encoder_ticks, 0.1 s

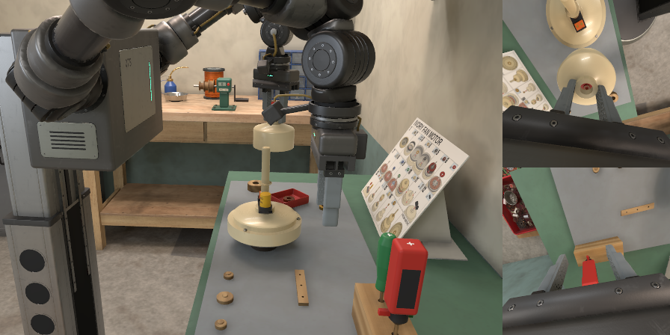R joints 127 42 -127 97 -77 25 138, 529 -374 288, 0 0 -100, -4 100 0, 64. L joints 129 19 -110 119 -66 28 -113, 437 130 312, 0 0 -100, -84 54 0, 35. Torso joints 751. Base. Camera 463 -956 539, -7 95 -32, 100 8 2
3494,2522,607,3156,1176,2334,3612,64,3511,2264,791,3400,1297,2370,759,35,751,0,0,2048

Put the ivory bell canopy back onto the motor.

3496,2522,608,3157,1175,2335,3613,64,3551,2195,822,3344,1301,2438,788,25,750,0,0,2048
